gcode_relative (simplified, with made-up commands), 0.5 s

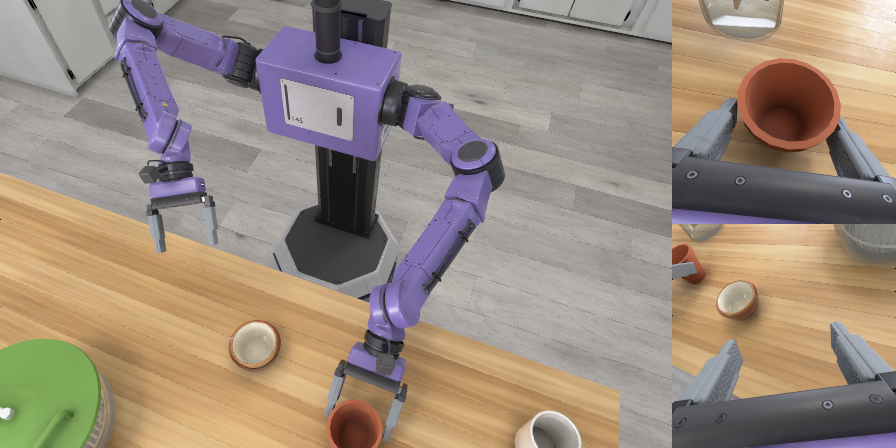R 625 -65 155, 67 42 -61, 46 -88 -10, 94. L 786 355 59, 81 0 -58, 0 -100 1, 94. Camera 979 391 896, -55 -22 -81, -37 93 0

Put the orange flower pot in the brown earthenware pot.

T2 G91 G1 X1.3 Y0.7 Z0.4 A0.1 B-0.1 C0.0 S94.0
